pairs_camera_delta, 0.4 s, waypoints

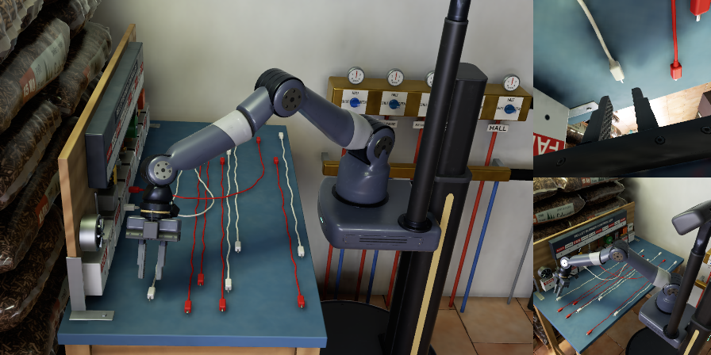R -250 207 1364, -7 100 -3, 100 7 -1, 28. Base. Camera 900, 6 -88 -47

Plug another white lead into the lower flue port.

position x=-1 y=+8 z=+7 rotation rx=-0.4 ry=-1.2 rz=-0.7 grip=-6 | base forward=+0 left=+0 turn_left=+0.0
